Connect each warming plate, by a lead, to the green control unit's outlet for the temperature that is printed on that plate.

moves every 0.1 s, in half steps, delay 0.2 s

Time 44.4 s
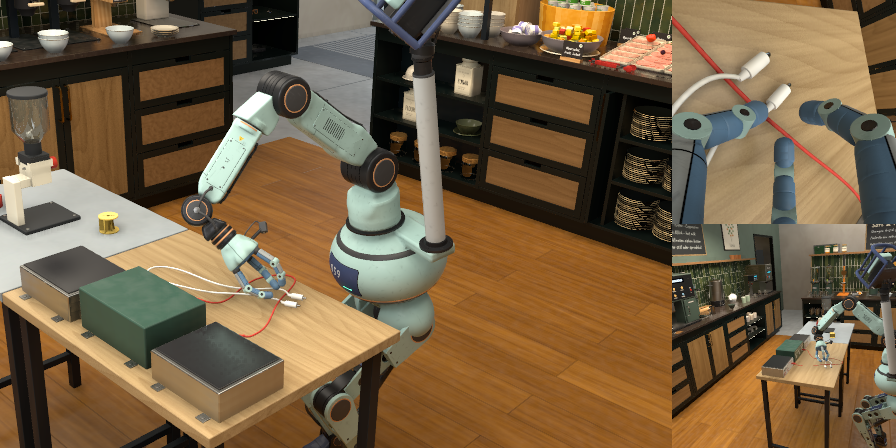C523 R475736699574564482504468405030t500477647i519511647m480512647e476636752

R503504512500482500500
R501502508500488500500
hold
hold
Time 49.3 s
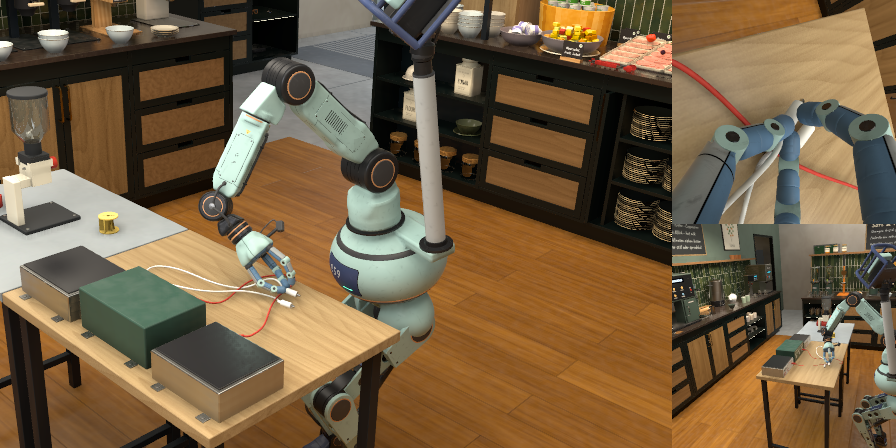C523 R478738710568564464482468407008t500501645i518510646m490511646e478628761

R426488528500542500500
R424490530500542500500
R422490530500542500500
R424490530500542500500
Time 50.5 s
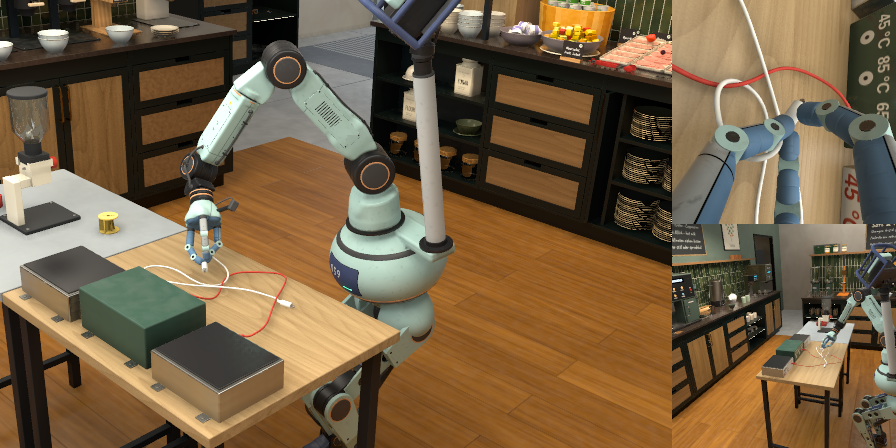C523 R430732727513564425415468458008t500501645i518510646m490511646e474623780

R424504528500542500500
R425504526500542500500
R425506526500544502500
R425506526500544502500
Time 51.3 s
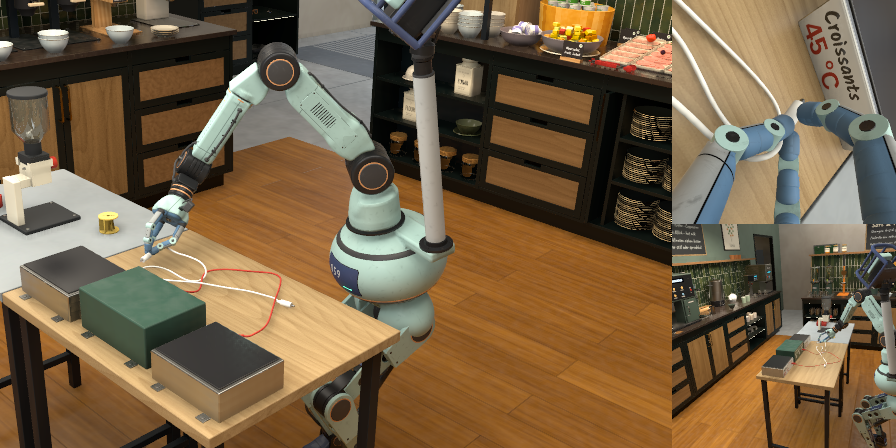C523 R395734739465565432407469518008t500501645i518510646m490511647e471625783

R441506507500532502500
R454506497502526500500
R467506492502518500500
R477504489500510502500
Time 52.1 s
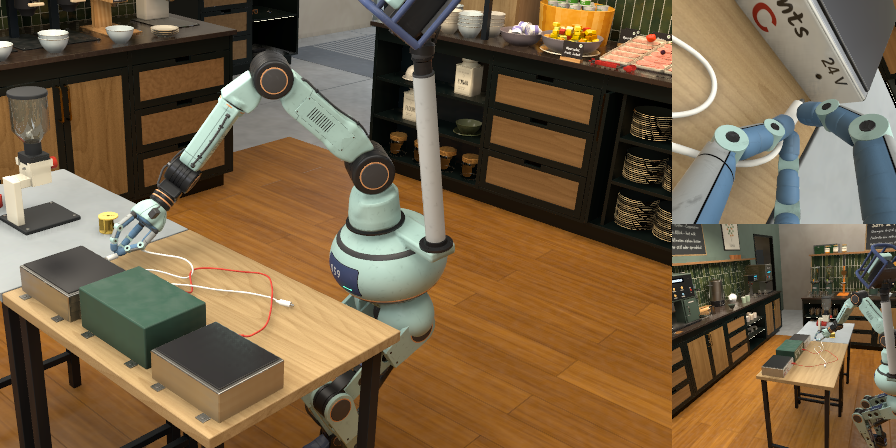C523 R376736740445564447418468547008t500501645i518510646m490511647e467630780

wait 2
R492500495498494504500
R485500488493488507500
R481500486491486509500
R481498488491488509500
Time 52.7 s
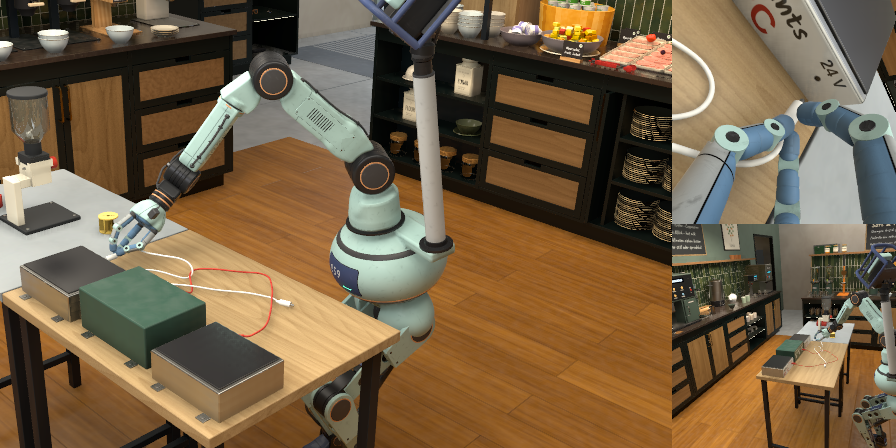C523 R375736739445562444417467544008t500501645i518510646m490511647e465632780

R485498488493492505500
R491500489
R493500491
R493500493
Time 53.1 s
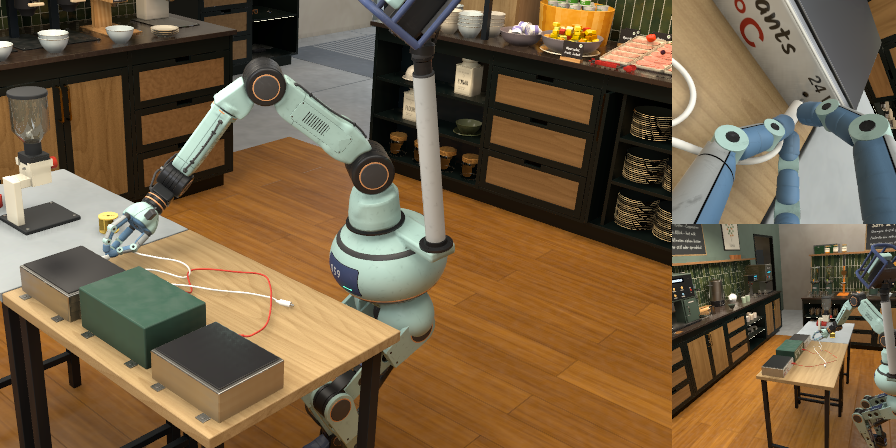C523 R371736736447557437415465540008t500501645i518510646m490511647e462636781

R493500493500504500500
R493498491500508500500
R489498489
R485498488500504502500
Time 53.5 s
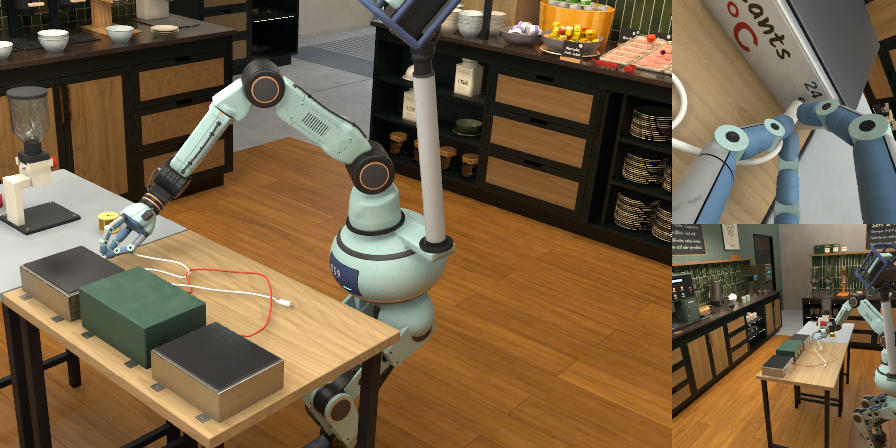C523 R370736735446557438416465541008t500501645i518510646m489511647e462636780

R483500490
R483498488
R479500486
R483500488
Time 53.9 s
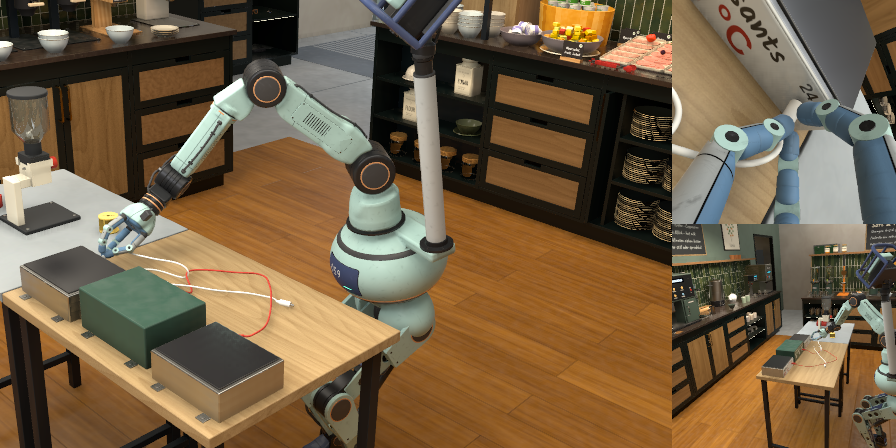C523 R369735734444557439417465544008t500501645i518510646m489511647e462636779

R485502488
hold
hold
hold
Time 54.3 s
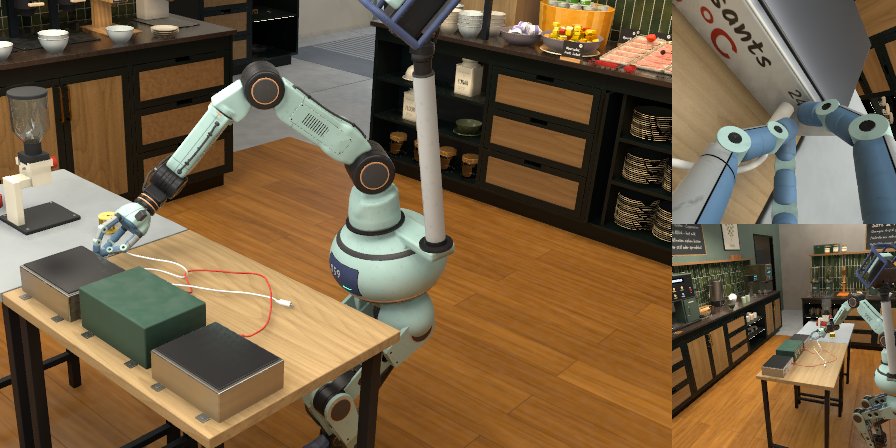C523 R366735732444557440417465544010t500505643i518510646m489508646e461637778

hold
R500500500t500498500i496497500m500498501
Rt500472505i502501500m491503501
hold
Rt500476503
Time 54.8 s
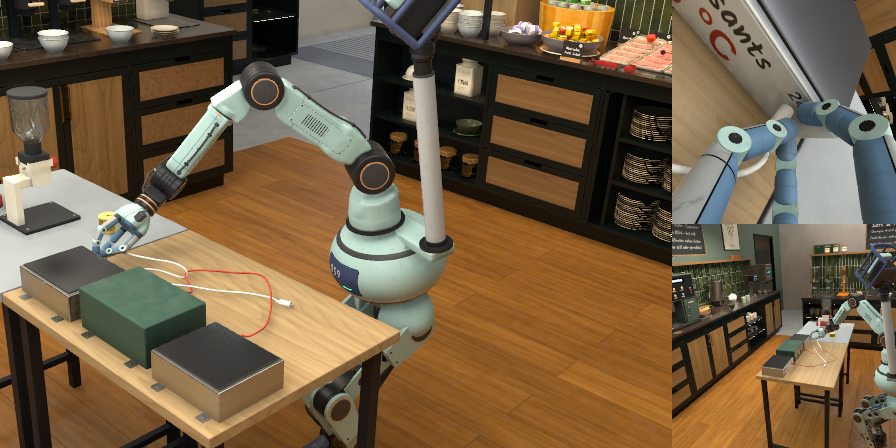C523 R366735733444556440417465544009t500504643i517510647m489509646e461637778

Rt500489500
Rt500497499
R500498500t500500499
R504494502t500501500
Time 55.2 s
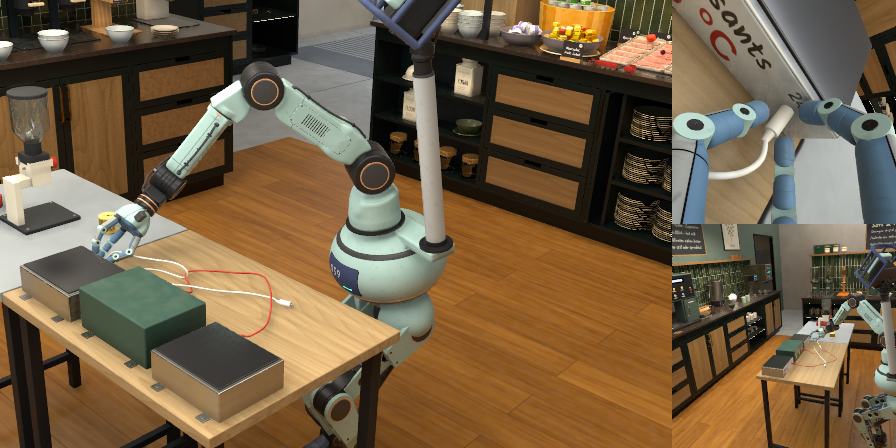C523 R367735732444556439417465544029t500477647i519511646m481511647e461637778

R509488507
R523484511500496500500
R535482508502488500500
R546482501502478500500
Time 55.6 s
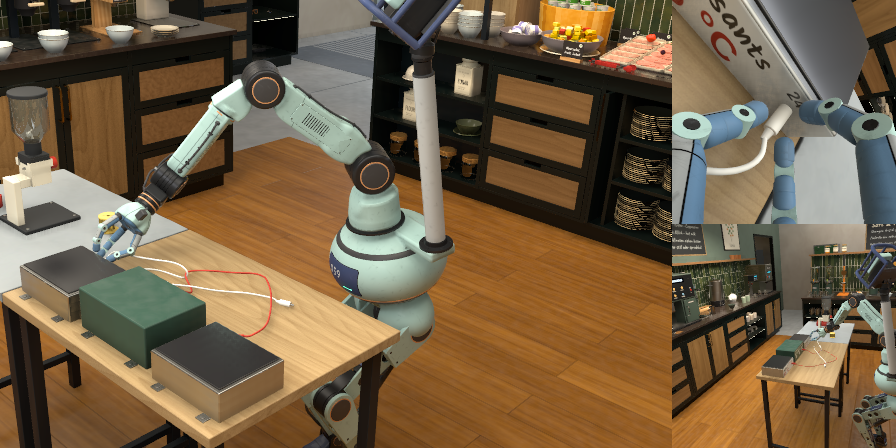C523 R367734733444556439417465544029t500477646i520511646m480512647e462636779

R555486494502468500500
R562492485502460500500
R571496478502454500500
R575498474502452500500
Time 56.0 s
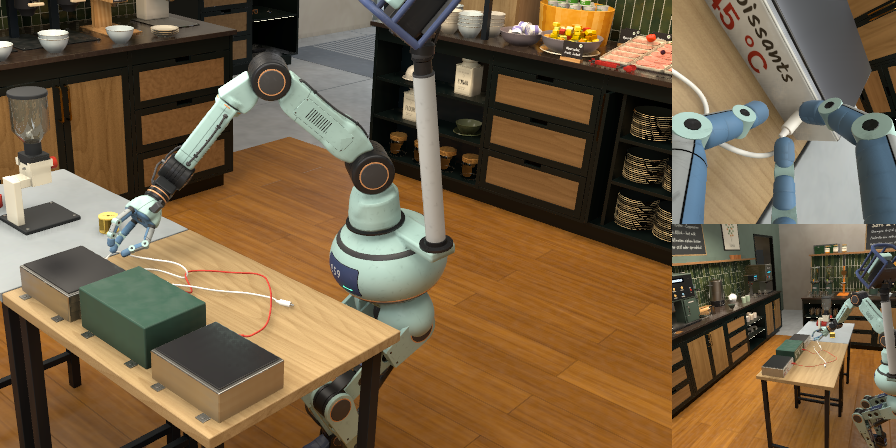C523 R377730733453557432412464530029t500477646i520511646m480512647e466631781

R577498474502450498500
R575498474502450498500
R576498472502450500500
R576498470502450500500
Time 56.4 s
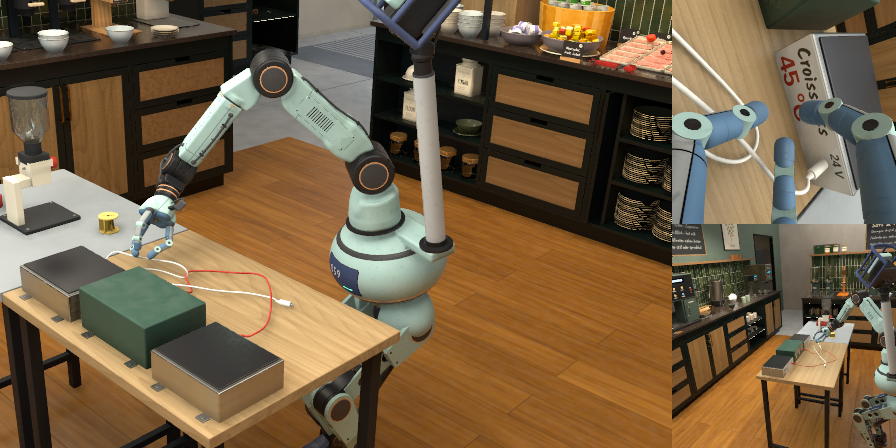C523 R394729728479558421407463498029t500477646i520511646m480512647e467630782

R578500470504450500500
R576502472504452500500
R576502472502450500500
R576506470502450498500
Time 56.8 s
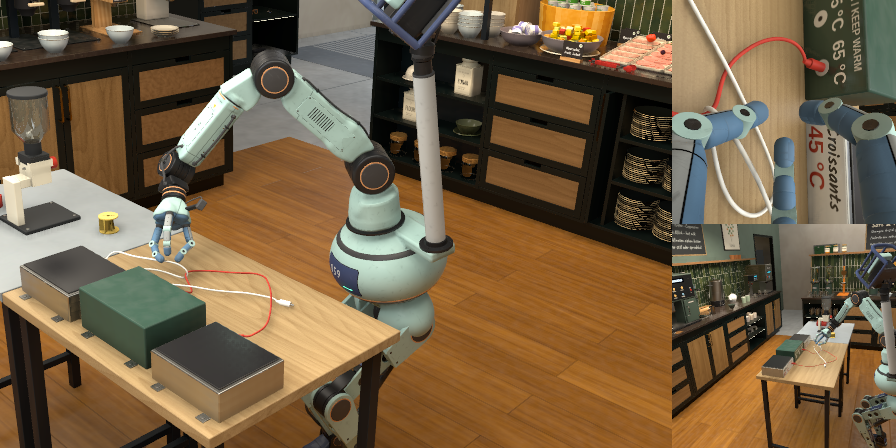C523 R412729722507560420414463464029t500477646i520511646m480512647e467630780

R576510470502452498500
R574510470502452500500
R574512470502452500500
R574512470502452500500
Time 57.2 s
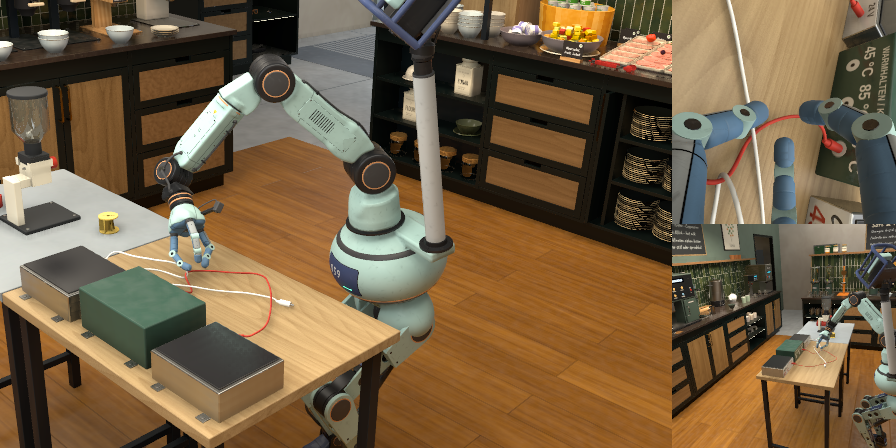C523 R429730716535561429433464435029t500477646i520511646m480512647e467631775

R576514470504450500500
R576512470504452500500
R576512470502452500500
R572512472502456500500
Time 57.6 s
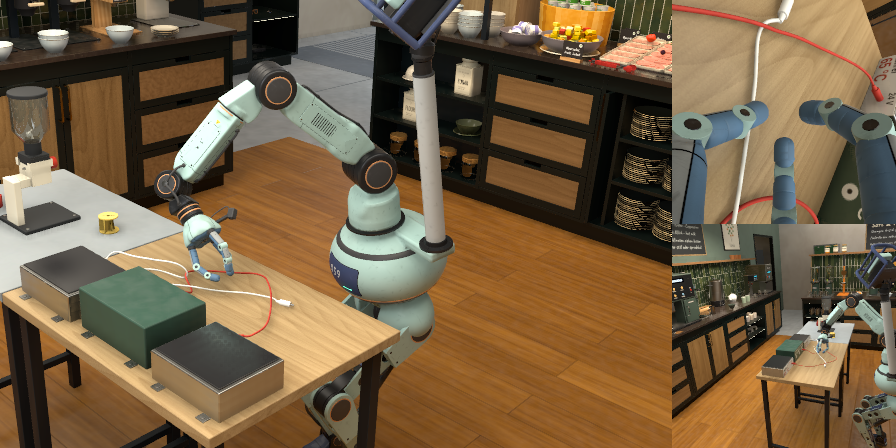C523 R446733710558563448461465415029t500477646i520511646m480512647e468634767

R565512473502460500500
R555510478502466500500
R544508483502472500500
R532504487502480500500
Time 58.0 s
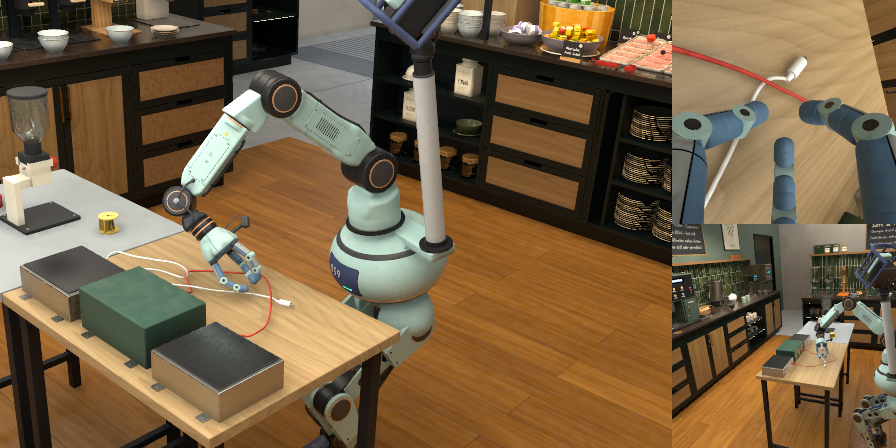C523 R464736704572564473494467406029t500477646i520511646m480512647e471637756

R521502490500488500500
R511502495500494498500
hold
hold
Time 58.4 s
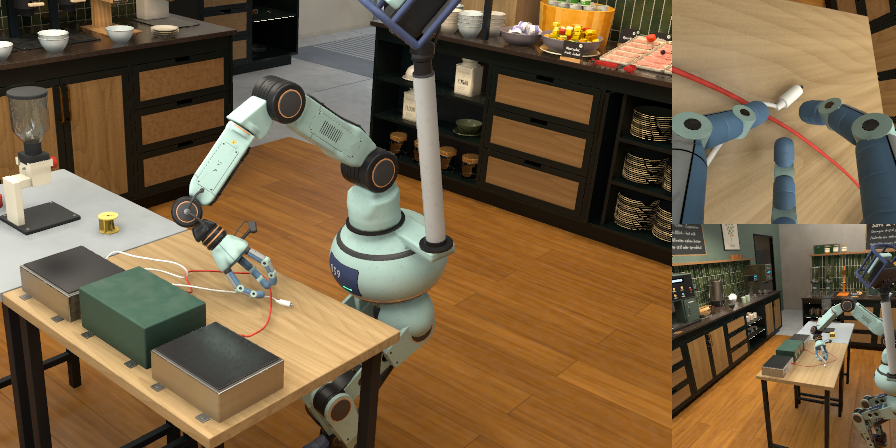C523 R470737701575564483506468406029t500477646i520511646m480512647e473638752

R512502497500508500500t500502500i498499500m502499500
R525504493500516500500t500502499i496498499m504497498
R535504490500522502500t500507497i490495496m511494495
R540506488498524502500t500502499i497498498m504498498
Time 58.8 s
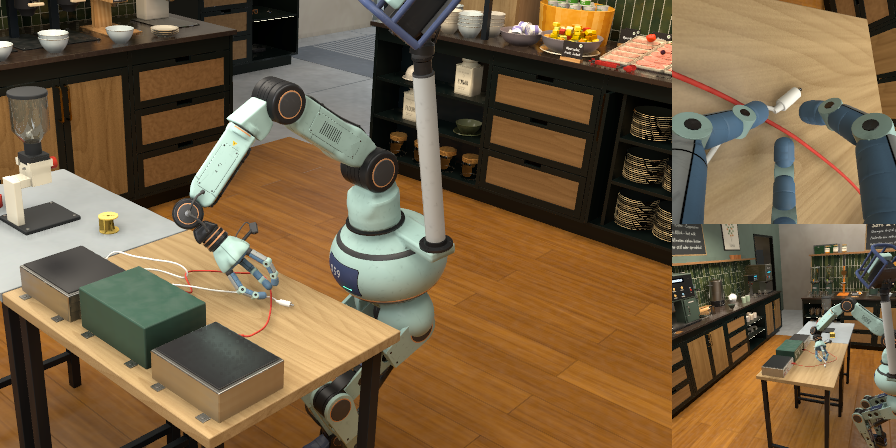C523 R471737701575564482505468405029t500478646i519511646m480511647e473638752

R535508492498524500500t500506498i493496497m507496497
R529514493500522500500t500497502i505503503m495503503
R517518496i505503503
R506518497500504500500
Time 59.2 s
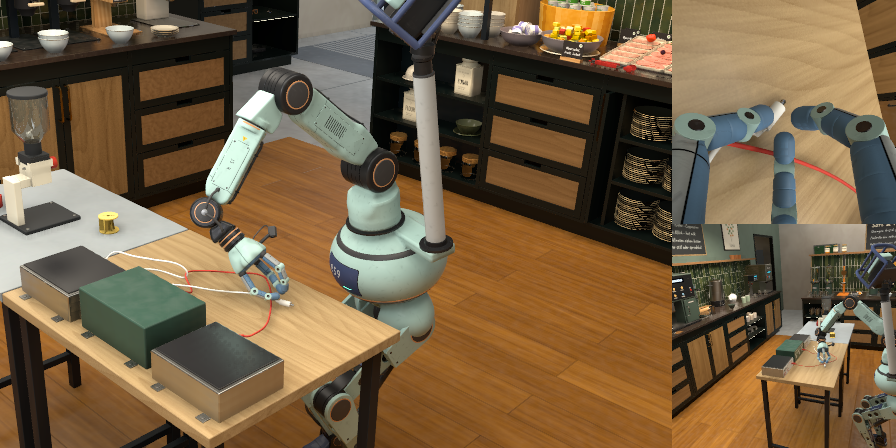C523 R479739698571564470489467406015t500482645i513507644m488507644e477633754

R500514500
R496508502
R489504505m499500500
R483502508
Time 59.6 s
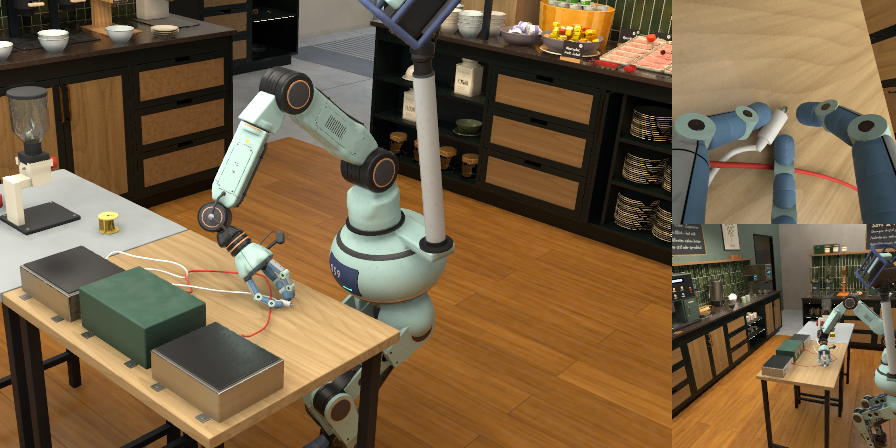C523 R481742698569564466484467407024t500479646i518510647m484511646e477633754

R479502510m497499500
R481502508m496499501
R492504503
R502506498m495498501
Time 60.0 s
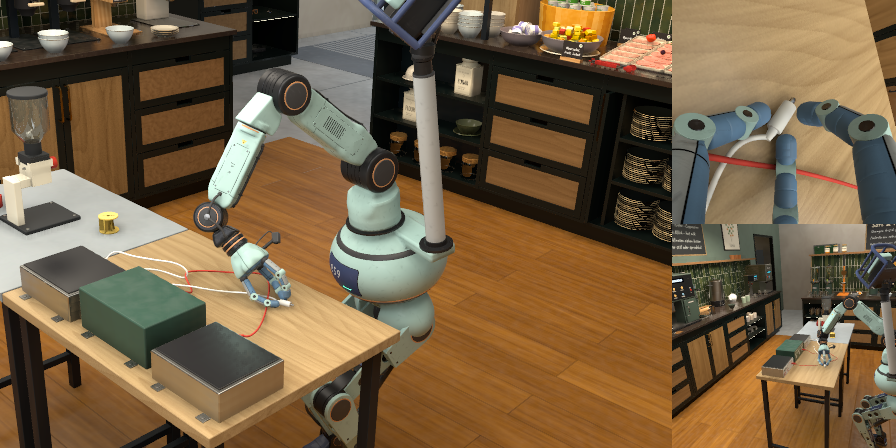C523 R478743699569564466484467407024t500479646i518510647m485511646e476634754

R504508498
R502510498m494498501
R502510498t500499501
hold
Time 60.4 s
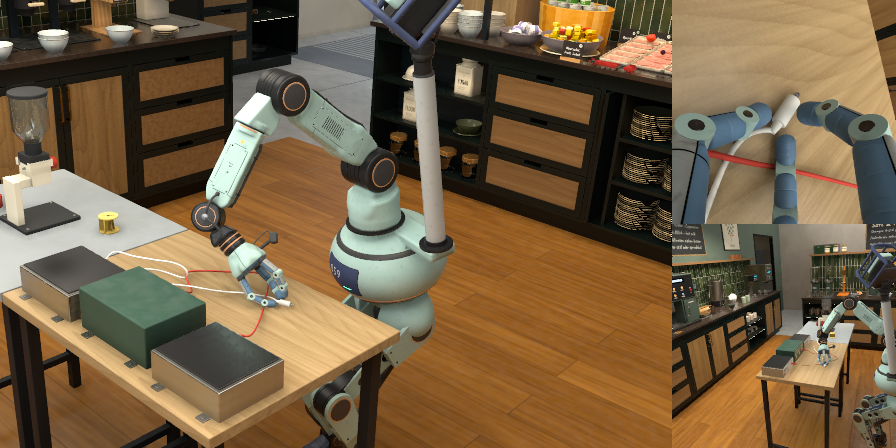C523 R477743699568564465484467407023t500480646i518510647m484511646e475634755

Rm493497501
Rm493497502
Rt500497502m492497502
R498506502m492496502
R493500505m491496502
R498500502t500496501
R506500497m491496501
R509504495m492496501
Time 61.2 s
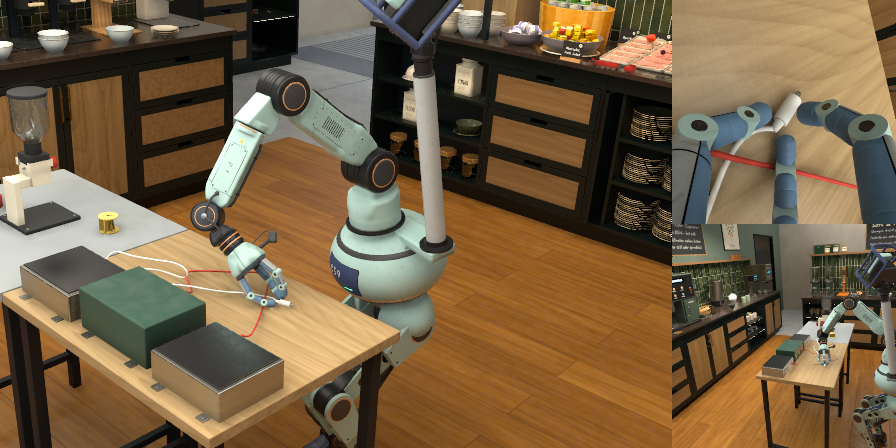C523 R476743700568564466484467407025t500479647i518510647m483511647e475634755

R506510497t500501500
R504512498t500502499
R506514499
Rm492498502
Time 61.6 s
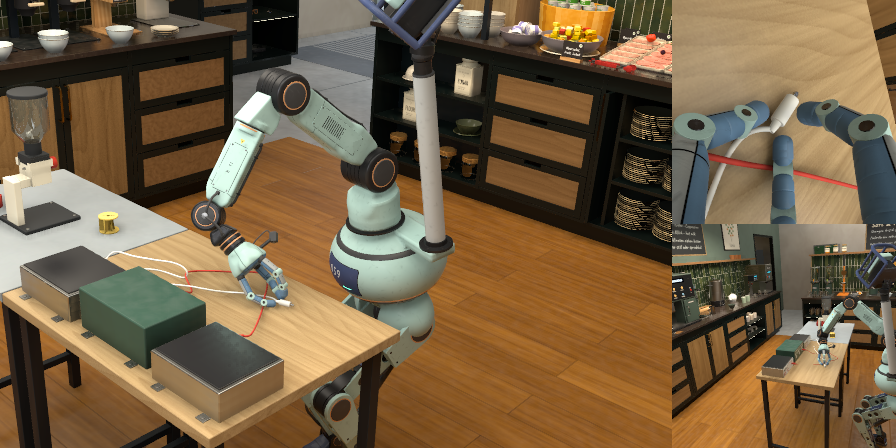C523 R477743699568565465484467407025t500479647i518510647m483510646e475634755

R506512499
hold
Rm490498503
R506510499
R500506502m489498503
R493500505
R498496502504498500500t500499501
R504494498504500504500m489497502
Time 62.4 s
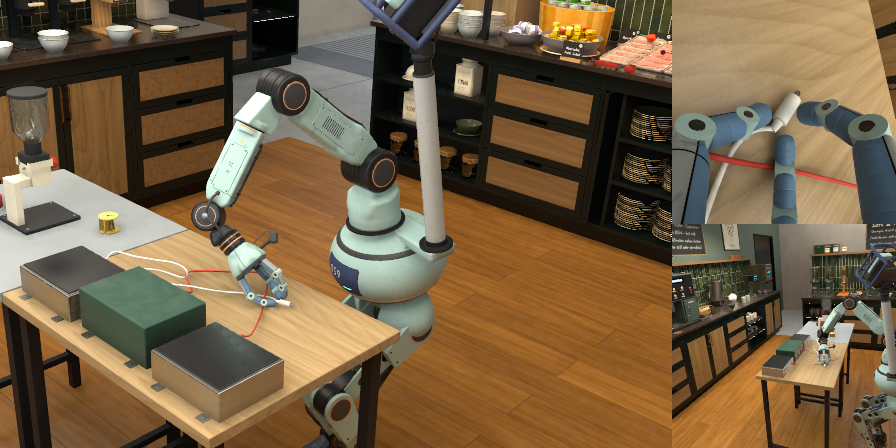C523 R476743700568565465484467407024t500480646i518510647m484510646e475634755

R509496495503500506500
R509502495504500504500
R506508497m495499501
R504514498
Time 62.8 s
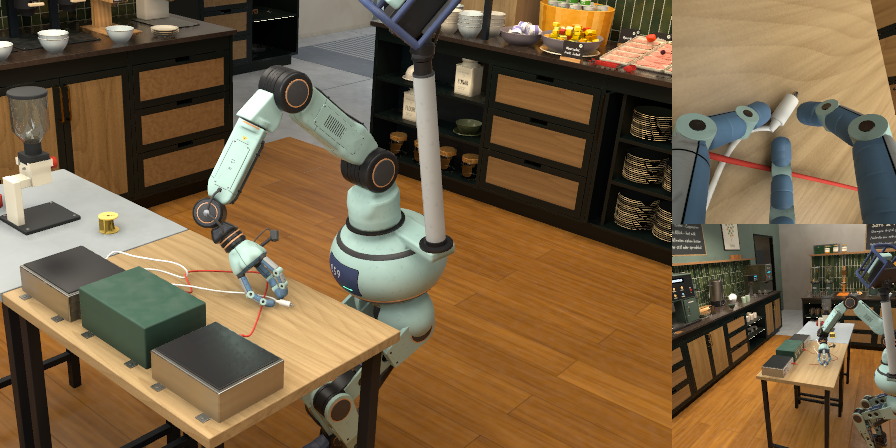C523 R477742699566568467486468406027t500479647i518510647m478508647e477632755

R504516498m496500502
R504516498m494500502
hold
R504512498t500499500
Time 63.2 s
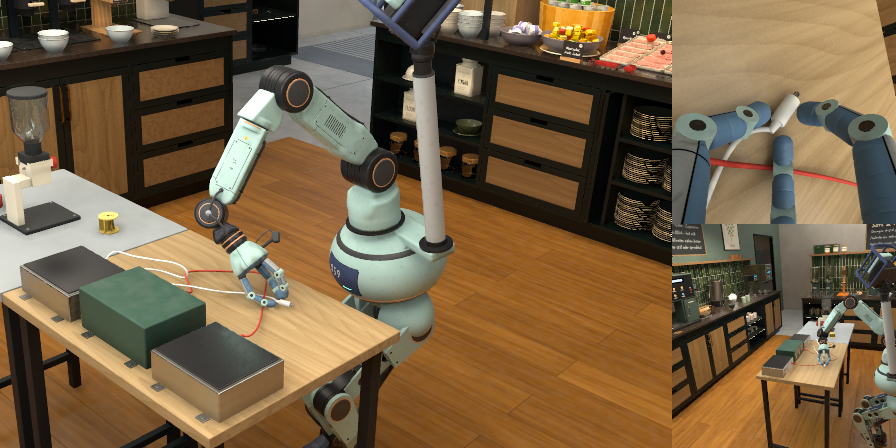C523 R477743699565568467485468406024t500479647i518510647m483509646e477632755

Rm491499503
hold
Rt500508501m508494501
Rt500520495m515490493
Rt500518495m513490493
Rt500512495m509492493
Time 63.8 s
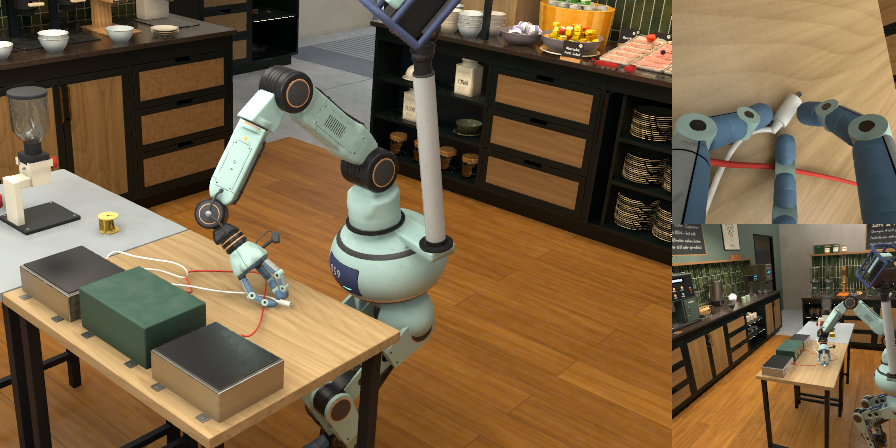C523 R477743699565568467485468406022t500482646i518510647m485510647e477632755

R502502500500500500500t500508497m506491496
Rm507490496
Rm508490495
hold
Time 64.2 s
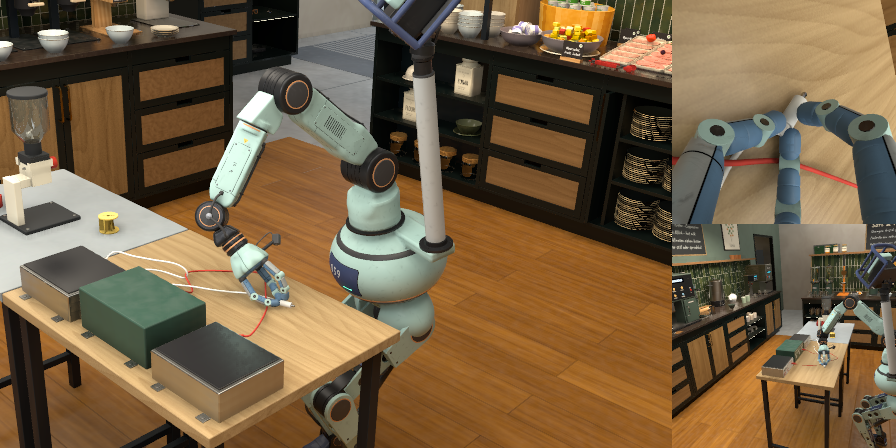C523 R477744699565568467485469406010t500493645i518510647m493510645e477633754

hold
hold
R504492498
R509482495
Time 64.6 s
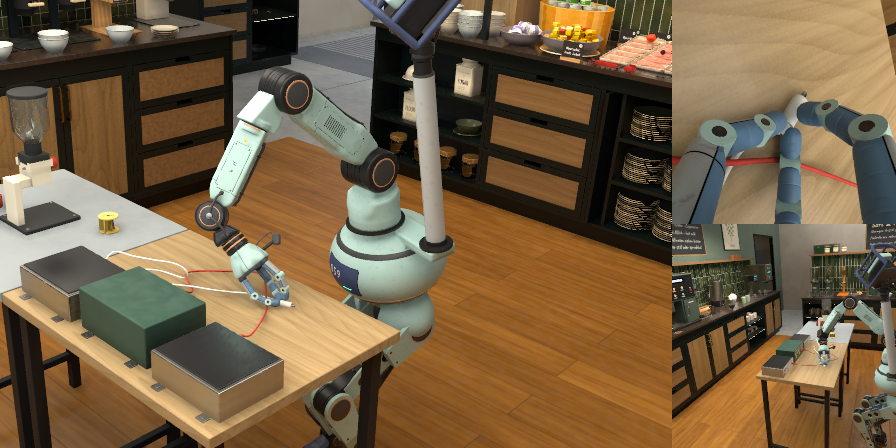C523 R477744699565568467485469406010t500494645i518510647m494510645e477633754

R519474488
R527470479500502500500
R529474475500512500500
R525480477500524500500
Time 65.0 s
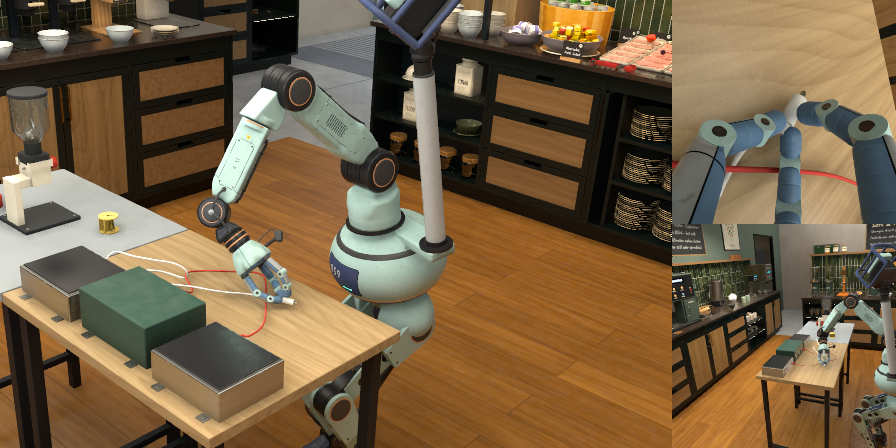C523 R480740697565568467485469406010t500493646i518510647m494510645e481629755

R508482479500534500500
R492484479498540498500
R480488482498544498500
R474492485500544500500
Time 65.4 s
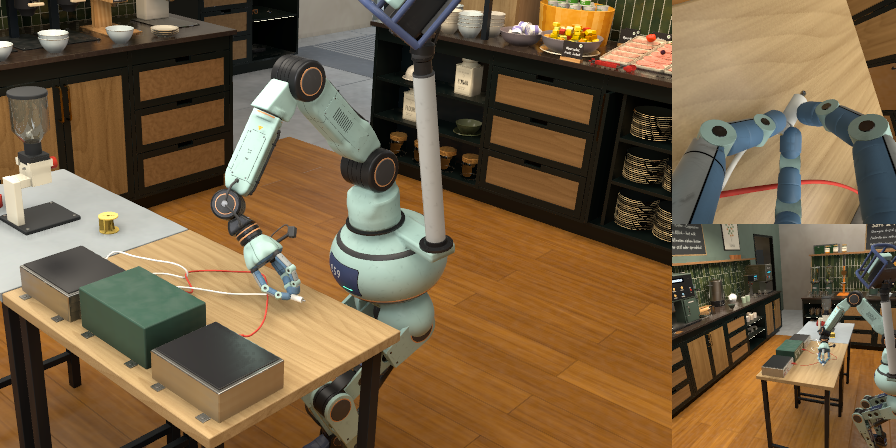C523 R483735692558568455467469411010t500493646i518510647m494510645e485624758

R471492489500544500500
R471494489498544500500
R471496489498544500500
R469498488500544500500
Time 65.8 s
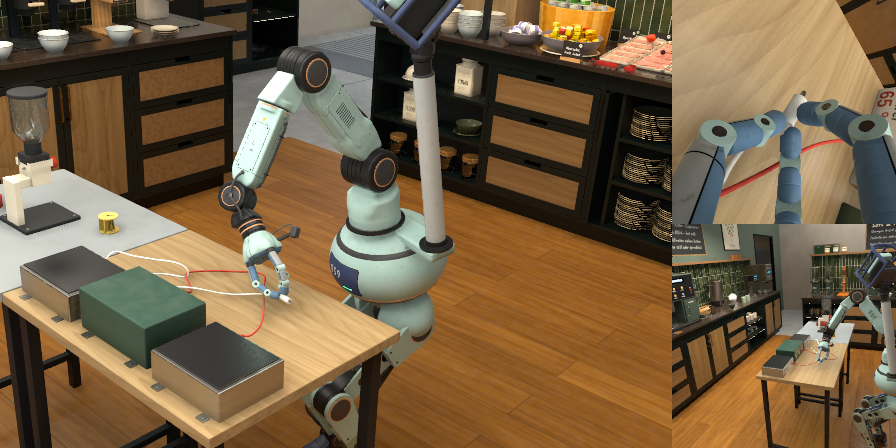C523 R478734688542568440443469424010t500493646i518510647m494510645e488621761

R469496488500544502500
R471498491500544502500
R471500491500544500500
R471500489498542500500
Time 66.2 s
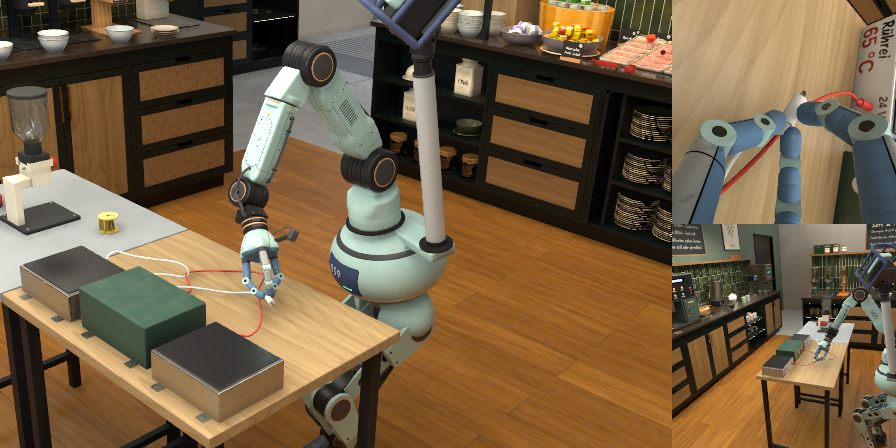C523 R471733685520567429421468447010t500493646i518510647m494510645e491618764

R471500487498542500500
R469500486500544500500
R471502487500544500500
R469504486498546500500
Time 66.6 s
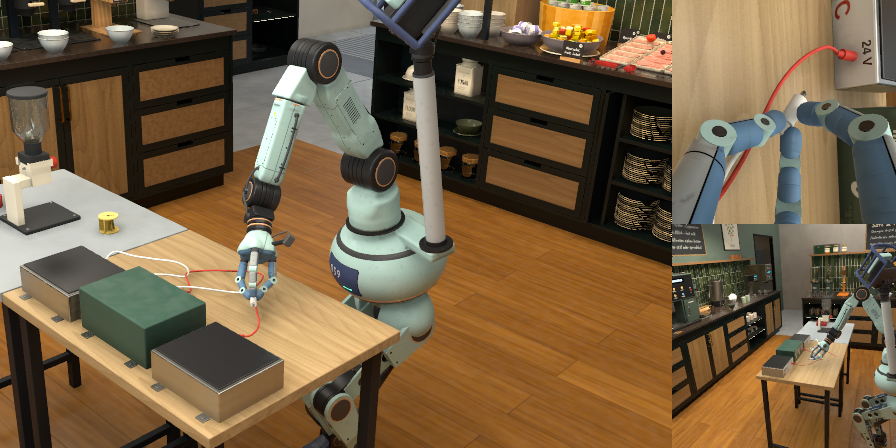C523 R463733683497567426408468476010t500493646i518510647m494510645e494616763

R469504486498546500500
R470504485500544500500
R472506483500544500500
R474506483500544500500
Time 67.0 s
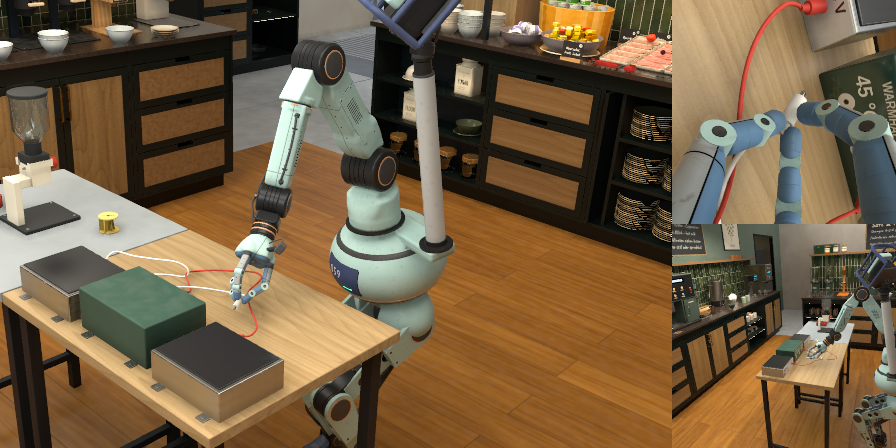C523 R456734680473566430405469507010t500493646i518510647m495510645e496617760

R476506485500540500500
R479508486500534502500
R483506486500526502500
R487506489500520500500
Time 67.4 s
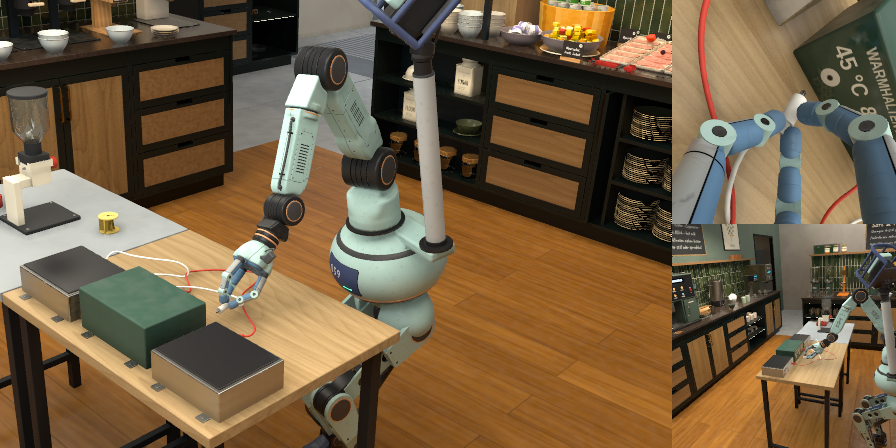C523 R450735677453567442412469536010t500493646i518510647m495510645e498619754

R489504491
R491506491
hold
hold
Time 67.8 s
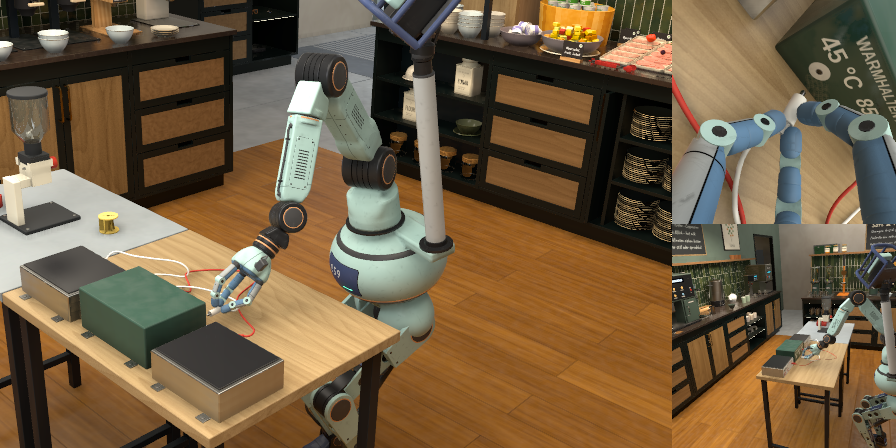C523 R447736674445567450418469548010t500493646i518510647m495510645e498622750

hold
R491500493498502502500
R483500486498504504500
R482502484498504504500
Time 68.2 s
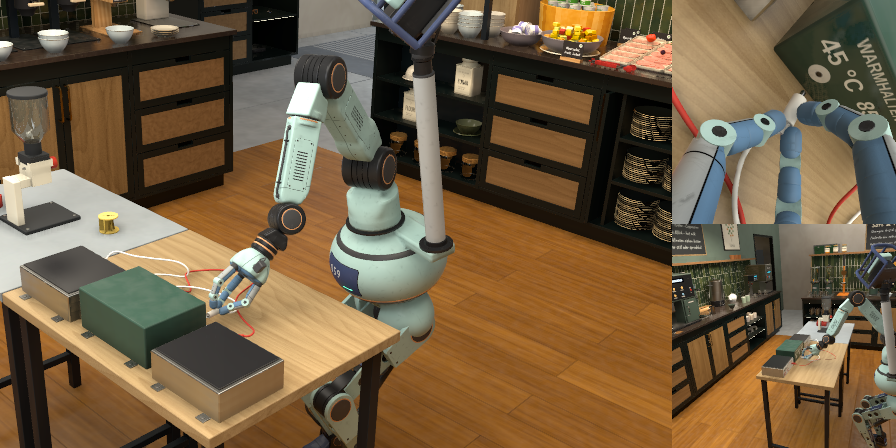C523 R446737674445566450418469548010t500493646i518510647m495510645e497623749

R481500486498504502500
R485498488498502502500
R491500491
R493500491
